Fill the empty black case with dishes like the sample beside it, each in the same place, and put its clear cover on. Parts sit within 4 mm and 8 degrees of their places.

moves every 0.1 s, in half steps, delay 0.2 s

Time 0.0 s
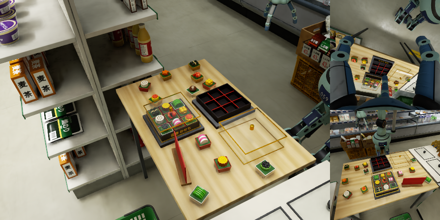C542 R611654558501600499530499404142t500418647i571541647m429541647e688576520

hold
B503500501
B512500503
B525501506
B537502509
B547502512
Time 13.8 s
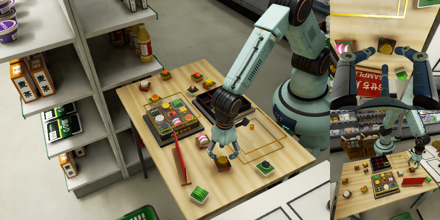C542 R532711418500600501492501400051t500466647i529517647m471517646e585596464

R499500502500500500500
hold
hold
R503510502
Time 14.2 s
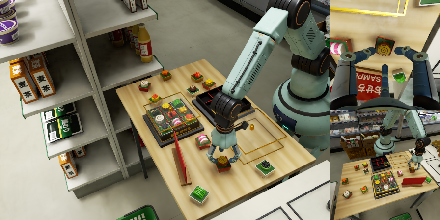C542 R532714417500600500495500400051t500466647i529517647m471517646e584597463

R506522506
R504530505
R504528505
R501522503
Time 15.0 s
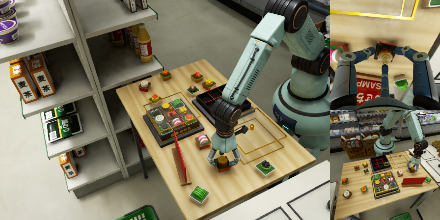C542 R533721418500600500495500400051t500466647i529517647m471517646e582600462

hold
R500502500t500512500i490494500m510494500
R500504500
R500504500t500511500i490494500m510494500
Rt500502498i497498498m503499498
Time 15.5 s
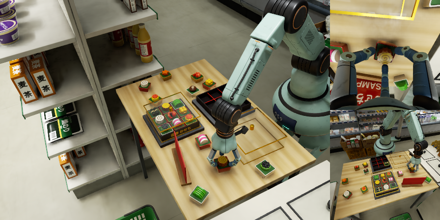C542 R533721418500600500495500400047t500469647i528516647m472516647e582600462

Rt500504497i493496496m507496496
Rt500508495i489494494m510494494
Rt500508497m510494496
R500498500i490495496m509495496
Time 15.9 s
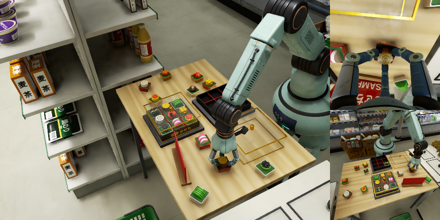C542 R533722418500600500495500400036t500475646i523513647m477513646e582600461

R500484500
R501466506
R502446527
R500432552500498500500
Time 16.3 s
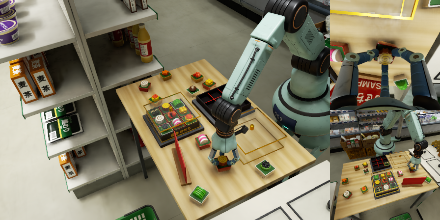C542 R533720418500600500495500400035t500475646i522513646m477513646e582599462

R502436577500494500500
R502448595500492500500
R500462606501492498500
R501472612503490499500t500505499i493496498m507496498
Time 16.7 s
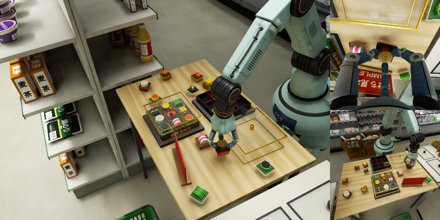C542 R533708428500600499497499400035t500475646i522513646m477513646e589591471

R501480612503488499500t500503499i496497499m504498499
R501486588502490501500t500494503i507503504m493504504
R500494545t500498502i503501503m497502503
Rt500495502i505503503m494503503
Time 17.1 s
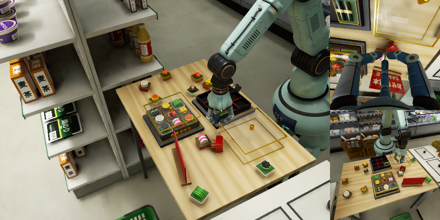C542 R533700454500600499505499400013t500484643i512507642m487507642e596584482

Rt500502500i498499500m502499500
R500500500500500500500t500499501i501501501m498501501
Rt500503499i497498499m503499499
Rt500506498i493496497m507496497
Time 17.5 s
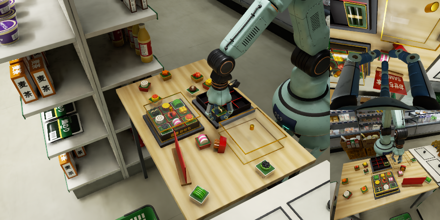C542 R533700457500600500506500400022t500480646i516509646m483510645e597583484

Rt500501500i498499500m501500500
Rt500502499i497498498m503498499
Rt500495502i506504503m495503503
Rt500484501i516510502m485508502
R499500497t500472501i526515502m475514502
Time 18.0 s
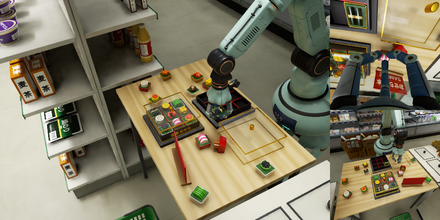C542 R533700458500600499506499400015t500483645i512507645m486508644e597583484

R497500493498502499500t500469500i529516500m472516500
R496502491499506497500t500479500
R496502488499508497500
R496504483498508496500i504503500
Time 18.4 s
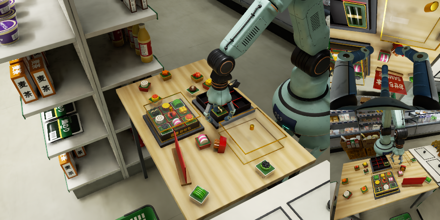C542 R533700457500600499506499400066t500457647i535520647m465520647e597583484

R497504482498508496500m499501500
R496504481498508496500
R494504480499510494500
R494506480499510494500
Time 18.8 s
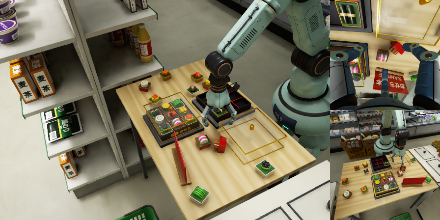C542 R532701454502600498500498400089t500447647i546526647m454526646e595585483

R496508481498508496500
R496508481498508496500
R496510481499510494500
R494510480499510494500
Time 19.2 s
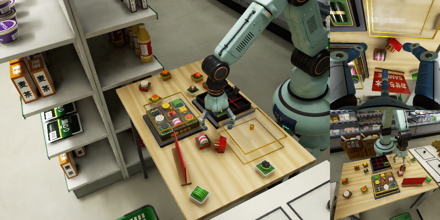C542 R531702449506600497493497400090t500447647i546527647m454526646e591587481

R495512478498510496500
R497514479498510496500
R497518482499508494500
R496520483499508497500
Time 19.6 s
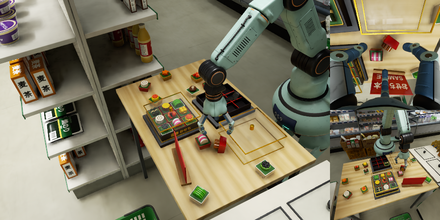C542 R530704445509599495485497401090t500447647i546527647m454526646e588589478

R498524485499506497500
R500528488499504497500
R503532492498504499500
R503536495
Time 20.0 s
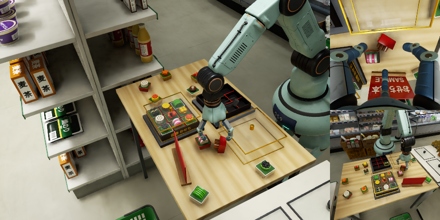C542 R530709441512599494480497402090t500447647i546527647m454526646e584592476

R505540496
R507542497
R506540499
R504534498500500500500
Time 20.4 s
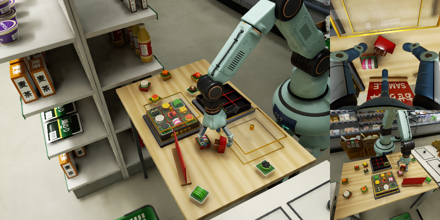C542 R531716440512599494478496403090t500447647i546527647m454526646e581595473

R504526498
R501520498
R504512493
R508504486
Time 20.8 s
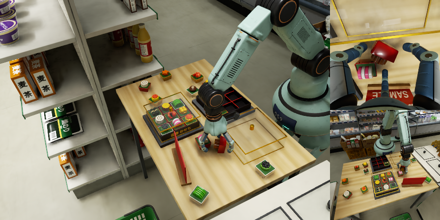C542 R532723439512599494478497403090t500447647i546527647m454526646e578598472

R507500481
R501500479
R496500476
R493500470
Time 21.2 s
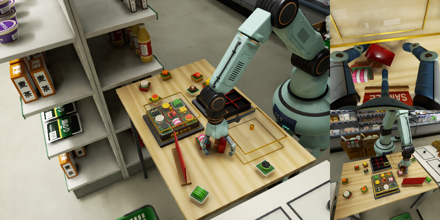C542 R533725437512599494478497403090t500447647i546527647m454526646e577599470

R492500467
R491500466
R492500464
R492500464
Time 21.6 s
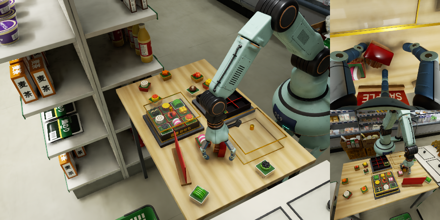C542 R532725431512599494478497403090t500447647i546527647m454526646e577601467

R493500470
R495498471
R494498475
R495500482
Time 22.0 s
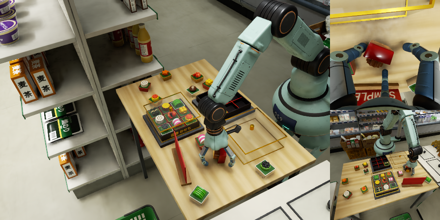C542 R530726423512599494478497403090t500447647i546527647m454526646e575604464

R499496494
R503488507
R503474514
R503460514
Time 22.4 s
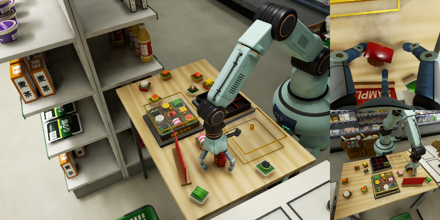C542 R529725419512599494478497403090t500447647i546527647m454526646e575605462

R501452510500502500500
R501450506501508498500
R498458503503516495500
R496468502504526493500
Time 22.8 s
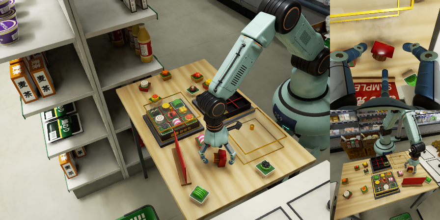C542 R530717422512599494477496403090t500447647i546527647m454526646e578600465

R495480504505532492500
R495484504505534492500
R495490504505534492500
R495496504507534493500
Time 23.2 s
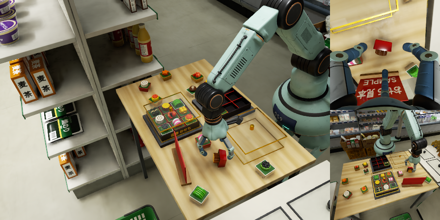C542 R529710423515599494463500407090t500447647i546527647m454526646e580599467

R495500504507534493500
R495502504506530494500
R496500502503520495500
R499500502
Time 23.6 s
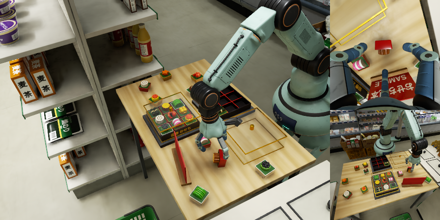C542 R528709423519598494439508421090t500447647i546527647m454526646e578600467

hold
hold
Rt500501500i499499500m501499500
R501504498500498500500t500503500i496498500m504498500
